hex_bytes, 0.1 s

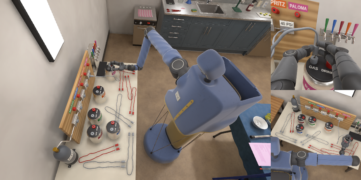R -229 1203 1174, -100 -3 5, 5 -9 99, 9, tips 0 -16 176, 15 15 177, -15 17 178. Base. Camera 1460, 5 82 57, 100 -6 0

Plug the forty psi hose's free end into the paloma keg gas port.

7ED7FE80E800800800FFF800800800800800800800800800800800800
